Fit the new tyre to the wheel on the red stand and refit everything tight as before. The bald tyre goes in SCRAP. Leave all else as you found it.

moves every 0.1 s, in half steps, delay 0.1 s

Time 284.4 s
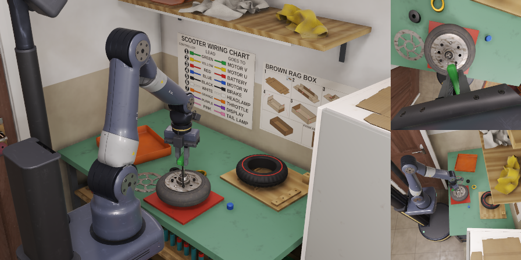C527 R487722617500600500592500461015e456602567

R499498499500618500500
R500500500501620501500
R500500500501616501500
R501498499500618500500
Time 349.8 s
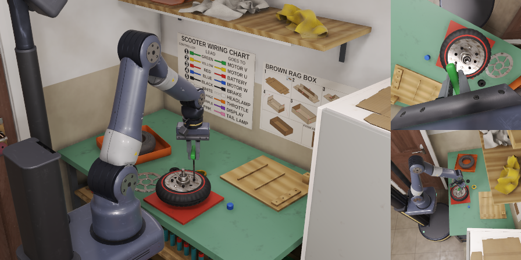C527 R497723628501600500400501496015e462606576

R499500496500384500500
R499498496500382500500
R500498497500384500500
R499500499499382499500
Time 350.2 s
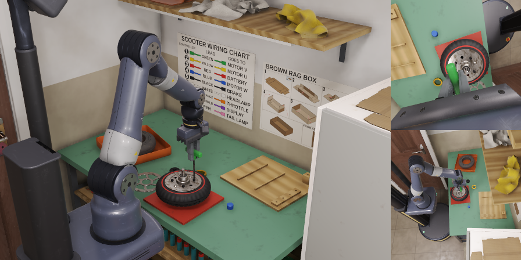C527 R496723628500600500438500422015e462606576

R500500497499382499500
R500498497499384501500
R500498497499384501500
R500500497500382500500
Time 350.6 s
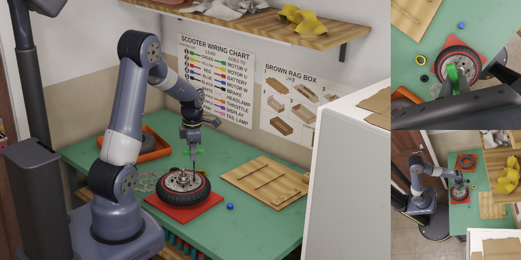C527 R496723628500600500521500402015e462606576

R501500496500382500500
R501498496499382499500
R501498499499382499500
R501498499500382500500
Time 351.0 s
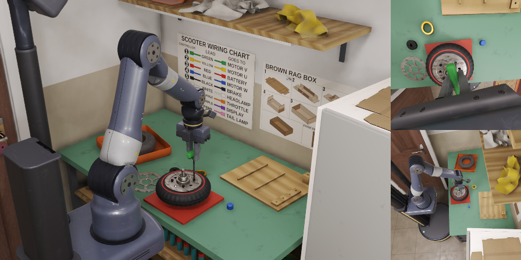C527 R497723627500600500589500455015e462606576

R501500499500380500500
R501500499500382500500
R501498499500384500500
R501498499500382500500
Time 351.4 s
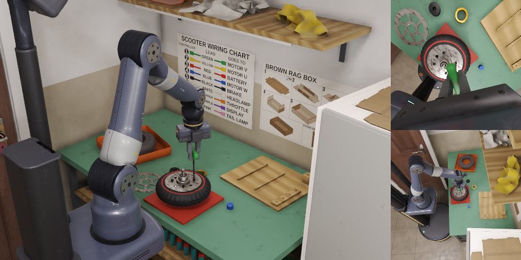C527 R497723628500600500592500540015e462606576

R501498499499382499500
R500500500499382499500
R500500500500382500500
R500502500500390500500
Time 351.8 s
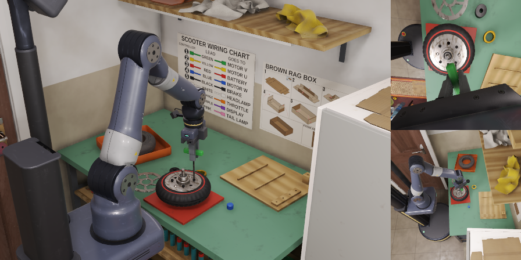C527 R497723628500600499527501596015e462606576

R501506499500432500500
R501510499
R500506497501506499500
R500506497501522499500
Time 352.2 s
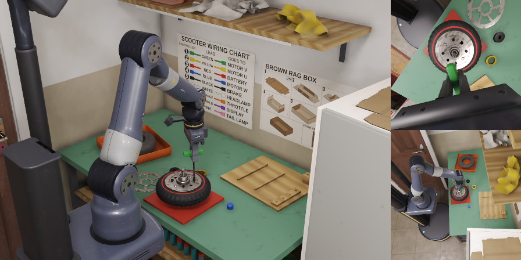C527 R497724628500600500475500597015e463607577

R500506497500560500500
R500502497500598500500
R500502497500614500500
R500502497501618501500
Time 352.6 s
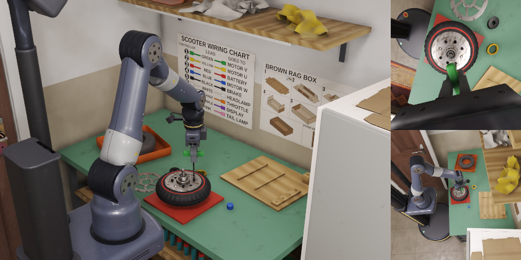C527 R497725628500600500516500599015e463607577

R500502497501620501500
R499502499500620500500
R499502499500618500500
R499502499503618500500
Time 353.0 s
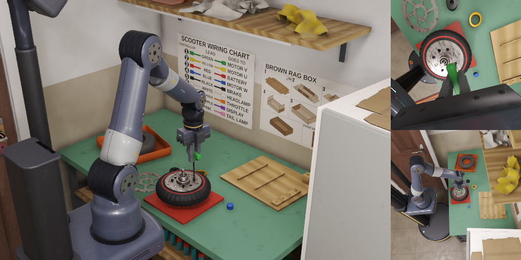C527 R497725627500600500587500550015e463607577

R499502499503620500500
R499502499501620501500
R500502500501618501500
R500502500500618500500
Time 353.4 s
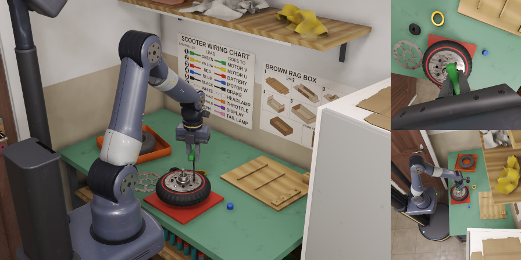C527 R496725627500600500594500465015e462607577

R500502500500620500500
R500502500501618499500
R500502500503620500500
R500502500503620500500
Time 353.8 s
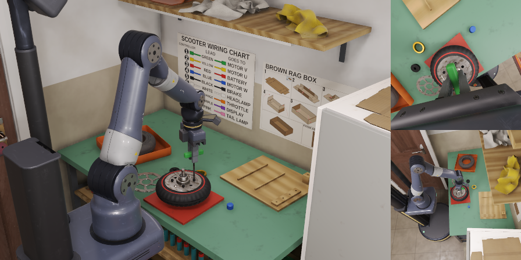C527 R496725628500600500534500406015e462607577

R501502501500618500500
R501502501500620500500
R501502499503618500500
R501502499503618500500
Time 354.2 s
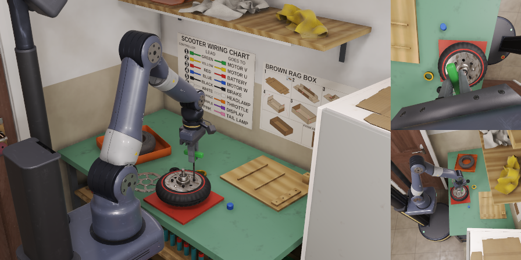C527 R496725628500600499448499414015e463607577

R501502499500620500500
R503502500500620500500
R501502499500620500500
R501502499500612500500
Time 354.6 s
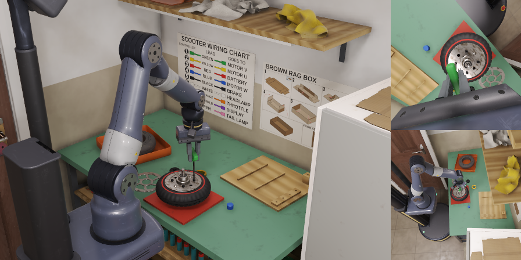C527 R497725628500600500400500495015e463607577

R501502499501572499500
R500502497501526499500
hold
R501502499500502500500
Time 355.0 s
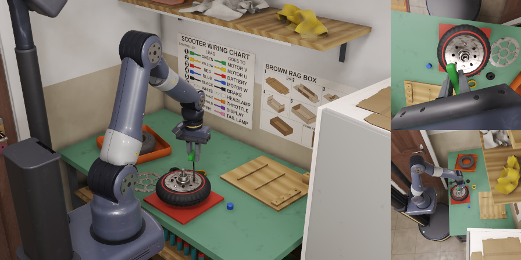C527 R497725628500600500407500537015e463607577

R501500499
R501494499500496500500
R500488497500482500500
R499488499500444500500
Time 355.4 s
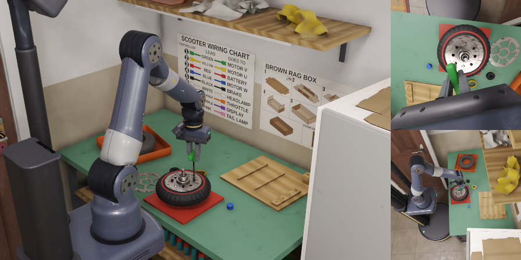C527 R497725628500600500407500536015e463607577

R499494499500404500500
R499498499499386499500
R499500499499382499500
R499500499500384500500
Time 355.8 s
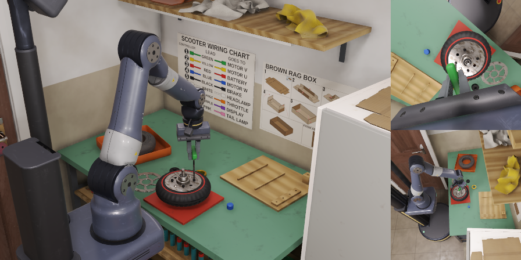C527 R497724628500600500403500475015e462606576

R499500496500384500500
R499498496500384500500
R500498497500380500500
R500498497499382501500
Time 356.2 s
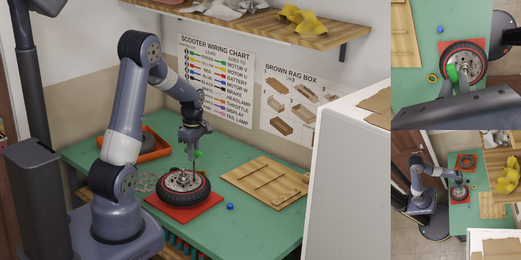C527 R496724628500600500457500410015e462606576

R500500497499384499500
R500500497499382499500
R501498496500382500500
R503498497500382500500
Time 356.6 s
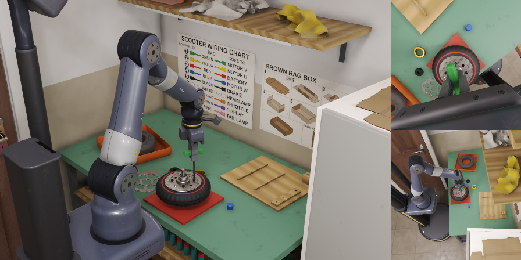C527 R496724628500600500543500410015e462606576

R500500497499382499500
R500500497499384499500
R501498499500384500500
R501498499500384500500
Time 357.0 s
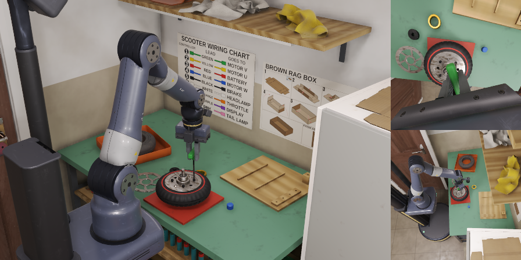C527 R496724627500600500597500476015e462606576

R501498499499384499500
R501500499499384499500
R501500499500384500500
R501498499500382500500
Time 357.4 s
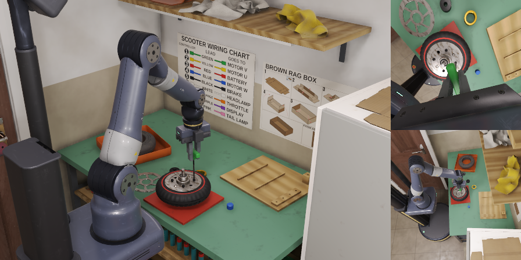C527 R497724627500600500580500559015e462606576

R500498500499382499500
R500500500499382499500
R500502500500392500500
R501506499500432500500
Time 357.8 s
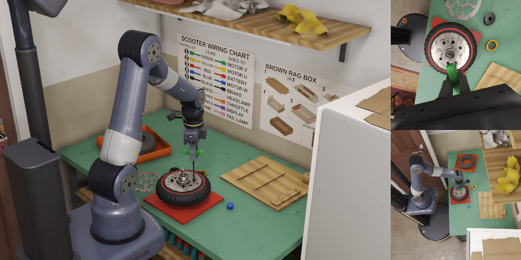C527 R497724628500600500495500600015e462606576

R501510499
R500508500500504500500
R500504497500522500500
R500502497500560500500
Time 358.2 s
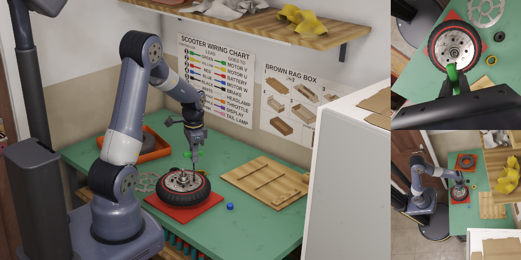C527 R497725628500600500477500597015e463607577

R500502497500598500500
R500502497500616500500
R500502497503616500500
R499502496503618500500
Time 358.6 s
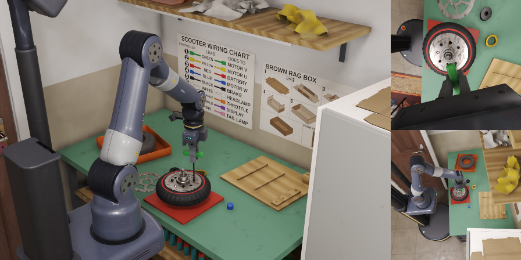C527 R497725628500600500538500593015e463607577

R499502499500620500500
R499502499500620500500
R499502499501618501500
R499502499501618501500
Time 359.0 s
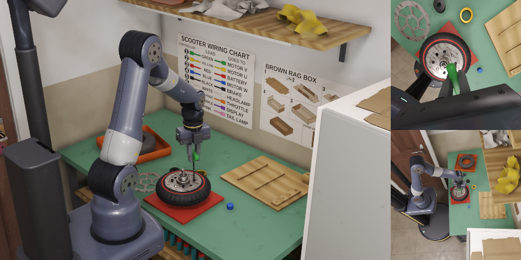C527 R497725627501600500595500530015e463607577

R499502499501620501500
R499502499500620500500
R500502500500620500500
R500502500501618501500
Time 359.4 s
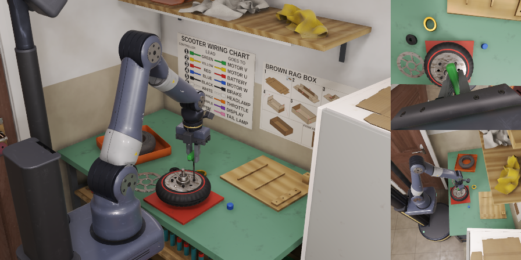C527 R496725627500600500584500446015e463607577

R500502500503618500500
R500502500501618499500
R500502500500620500500
R500502500500618500500
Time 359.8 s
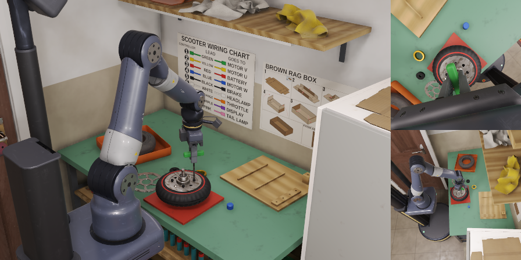C527 R496725628500600500512500401015e462607577

R501502499501620499500
R501502499501620499500
R503502500501620501500
R503502500501620501500
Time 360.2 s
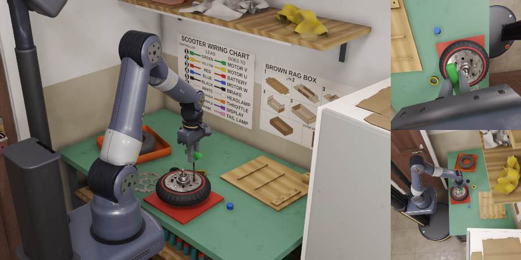C527 R496725628500600500431500427015e462607577

R501502499500622500500
R501502499501620499500
R501502499501610499500
R501502499500570500500
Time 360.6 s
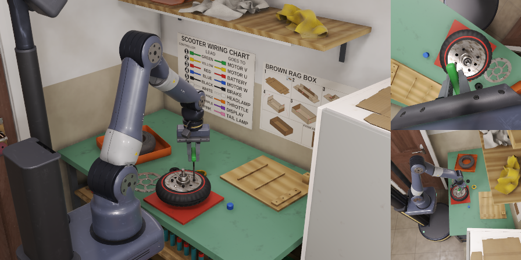C527 R497725628500600500400500507015e463607577

R501502499500524500500
hold
hold
R500494497500496500500
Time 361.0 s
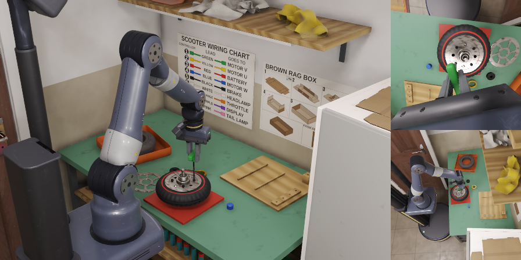C527 R497725628500600500407500537015e463607577

R500488497500482500500
R499488499500444500500
R499494499500404500500
R499498499500388500500
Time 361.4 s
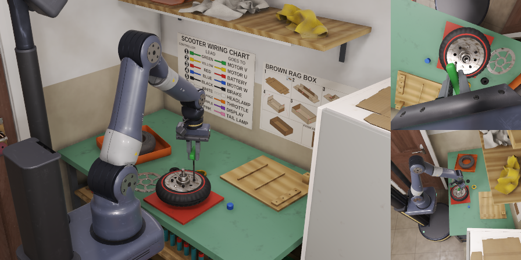C527 R497724628500600500400500507015e462607576

R499500499500384500500
R499500499500382500500
R500498497499384499500
R499498496499382499500
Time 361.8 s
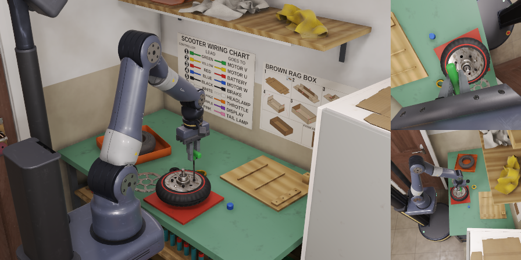C527 R496724628500600500430500429015e462606576

R499498496500382500500
R500500497500382500500
R500500497500384500500
R500500497500382500500
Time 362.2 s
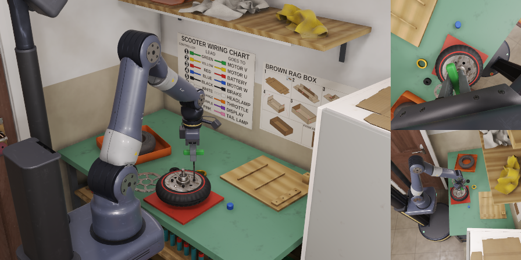C527 R496724628500600500510500401015e462606576

R501498496499382499500
R503498497499384499500
R501498499500382500500
R501500499500384500500
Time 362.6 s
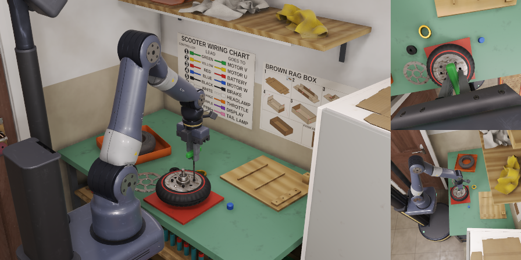C527 R496724627500600500584500445015e462606576

R501500499499382499500
R501498499499382499500
R501498499499384499500
R501498499500384500500
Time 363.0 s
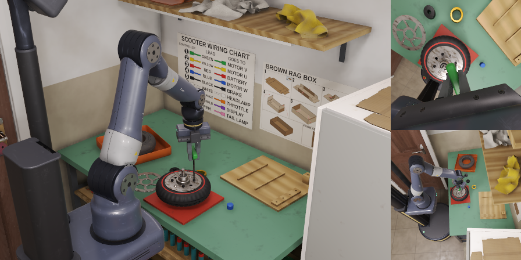C527 R497724628500600500595500530015e462606576

R501500499500384500500
R501500499500380500500
R500498500499382499500
R500500500499384499500
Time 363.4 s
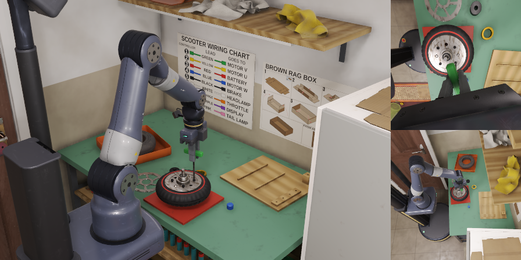C527 R497724628500600500538500593015e462606576

R500502500500390500500
R500506500500432500500
R500510497
R500508497500504500500
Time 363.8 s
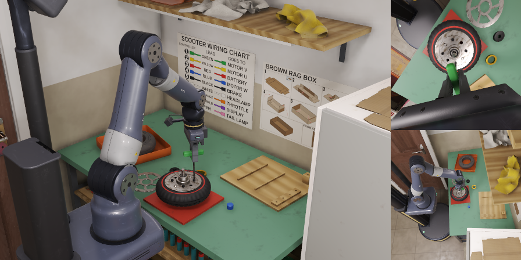C527 R497725628500600500475500597015e463607577

R500502497500522500500
R500502497500560500500
R500502497500596500500
R500502497501614501500
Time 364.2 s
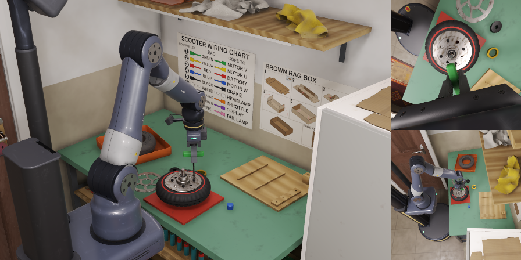C527 R497725628500600500506500600015e463607577

R500502497501618501500
R500502497500618500500
R499502499500618500500
R499502499500620500500
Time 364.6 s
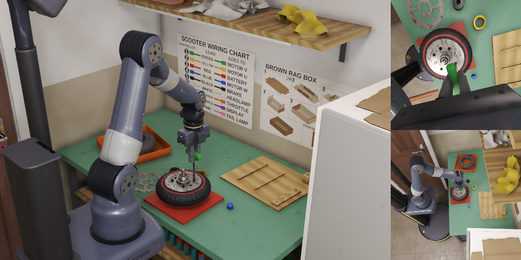C527 R497725627500600500580500560015e463607577

R499502499501620499500
R499502499503618500500
R499502499501616501500
R500502500501618501500
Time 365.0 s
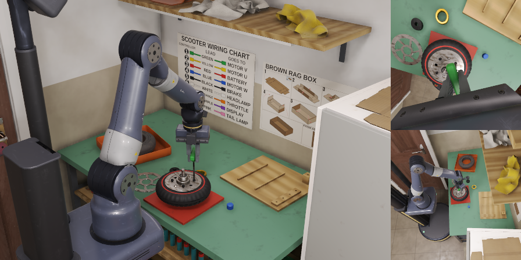C527 R496725627500600500597500476015e463607577

R500502500500620500500
R500502500500620500500
R500502500503618500500
R500502500503618500500
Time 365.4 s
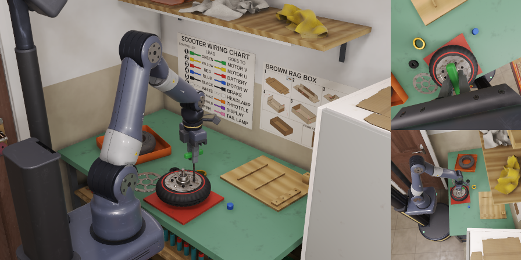C527 R496725628500600500543500410015e463607577

R500502500500618500500
R501502501500620500500
R501502499501618499500
R501502499501618499500
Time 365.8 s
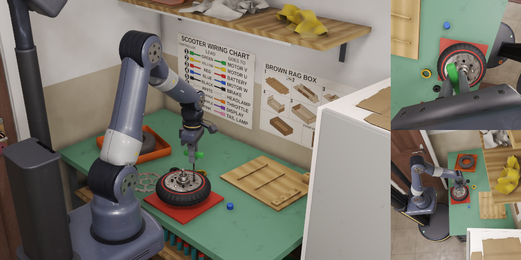C527 R496726628500600500458500409015e463607577

R503502500500618500500
R503502500501620501500
R501502499501618499500
R501502499501618499500
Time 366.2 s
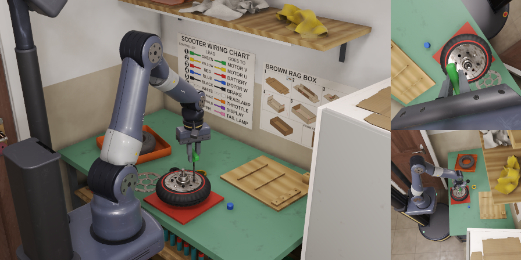C527 R497726628500600500403500475015e463607577

R501502499500608500500
R501502499500568500500
R501502499500526500500
hold
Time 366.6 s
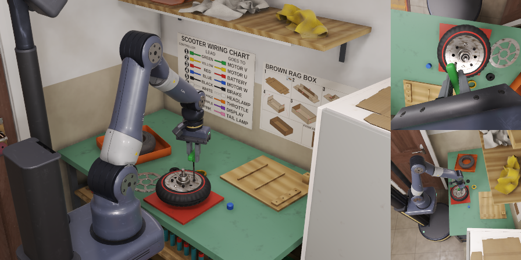C527 R497726628500600500407500536015e463607578

hold
R500494497501494499500
R500488497501482499500
R499488499500444500500
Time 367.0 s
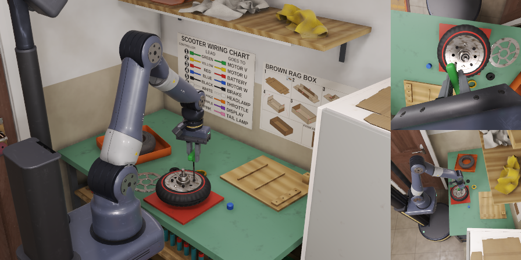C527 R497725628500600500406500534015e463607577

R500494500500404500500
R499498499500386500500
R499500496499382499500
R499500499499384499500
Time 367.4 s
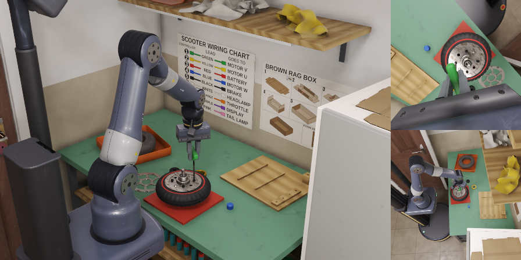C527 R497724628500600500406500465015e462606576

R499498499500384500500
R500498497499384501500
R499498496500384500500
R500500497500382500500
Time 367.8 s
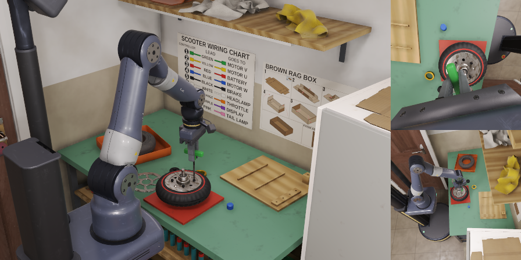C527 R496724628500600500467500406015e462606576

R500498497499382499500
R500498497499384499500
R500498497500382500500
R501500496500382500500
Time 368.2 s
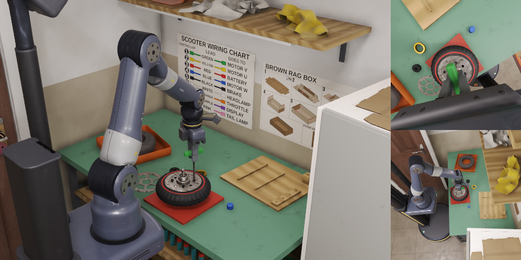C527 R496724628500600500552500415015e462606576

R503500497499384499500
R501500499499384499500
R501498499499382499500
R501498499500382500500
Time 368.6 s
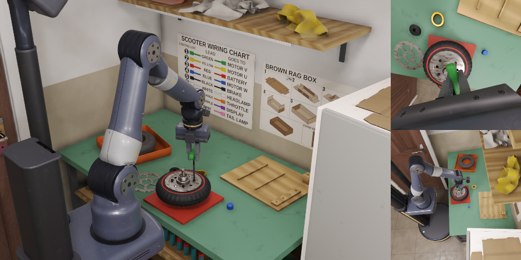C527 R497724627500600500599500487015e462606576

R501498499500384500500
R501500499499382499500
R501500499499382499500
R500498500500382500500
